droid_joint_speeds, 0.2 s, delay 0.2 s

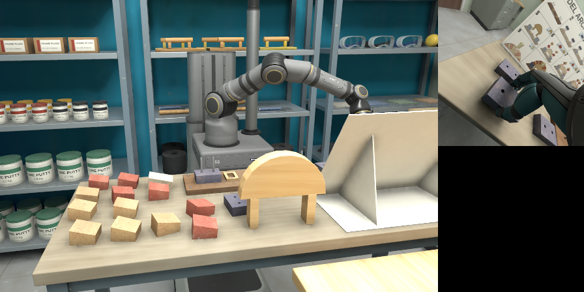R joints -40 52 43 75 -76 70 102, 362 465 39, 0 0 -100, 100 -1 0, 44, tips 12 10 105, 18 66 105, 3 67 105. Torso joints 521. Base. Camera 1356 -249 423, -94 17 -30, 19 98 -1

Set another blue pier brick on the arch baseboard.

[0.00, -0.03, 0.00, 0.02, 0.02, 0.00, -0.01, 0.63, 0.000, 0.000, 0.000, 0.000, 0.000, 0.000, 0.000, 0.000, 0.000, 0.000, 0.000, 0.000, 0.00]
